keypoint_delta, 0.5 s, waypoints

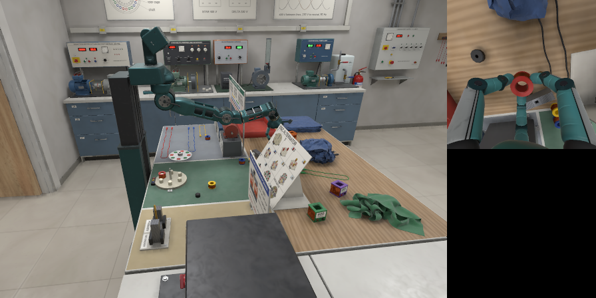R 329 645 1510, 10 99 5, -58 10 -81, 33, tips 0 -24 152, 23 13 152, -21 12 152. Base. Camera 752, 0 42 91, 100 1 0

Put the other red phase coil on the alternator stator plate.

R500381499491502489507499513t500521490i475486485m526484485 B500500500
